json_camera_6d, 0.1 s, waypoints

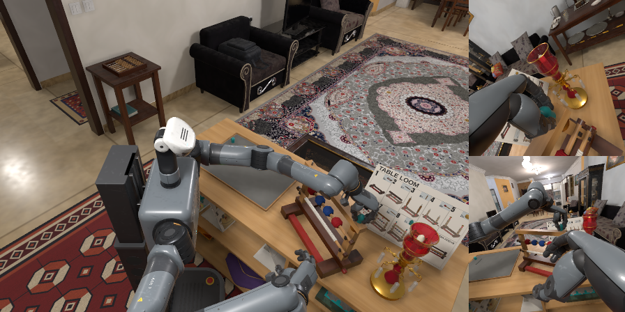R 165 317 919, -26 2 97, 88 -42 24, 55, tips 17 11 124, 27 82 124, 6 83 124, -13 40 66. L 450 223 1098, -1 75 66, -99 -11 11, 11, tips 17 -31 123, 25 -59 125, 6 -59 124, -14 -43 56. Base. Camera 1223, 2 -75 -66
{"right": {"position": [0.165, 0.317, 0.919], "rotation": [-0.406, -0.909, -0.092, 0.877, -0.416, 0.239], "gripper": 0.055, "thumb": [0.017, 0.011, 0.124], "index": [0.027, 0.082, 0.124], "middle": [0.006, 0.083, 0.124], "ring": [-0.013, 0.040, 0.066]}, "left": {"position": [0.450, 0.223, 1.098], "rotation": [-0.157, 0.652, -0.742, -0.988, -0.112, 0.110], "gripper": 0.011, "thumb": [0.017, -0.031, 0.123], "index": [0.025, -0.059, 0.125], "middle": [0.006, -0.059, 0.124], "ring": [-0.014, -0.043, 0.056]}, "base": [0.000, 0.000, 0.000]}

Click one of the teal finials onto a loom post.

{"right": {"position": [0.165, 0.318, 0.919], "rotation": [-0.405, -0.910, -0.092, 0.878, -0.415, 0.240], "gripper": 0.055, "thumb": [0.016, 0.011, 0.124], "index": [0.027, 0.083, 0.124], "middle": [0.006, 0.083, 0.124], "ring": [-0.013, 0.040, 0.067]}, "left": {"position": [0.450, 0.231, 1.105], "rotation": [-0.165, 0.652, -0.740, -0.986, -0.122, 0.113], "gripper": 0.001, "thumb": [0.019, -0.057, 0.114], "index": [0.024, -0.046, 0.120], "middle": [0.006, -0.047, 0.118], "ring": [-0.013, -0.042, 0.056]}, "base": [0.000, 0.000, -0.001]}
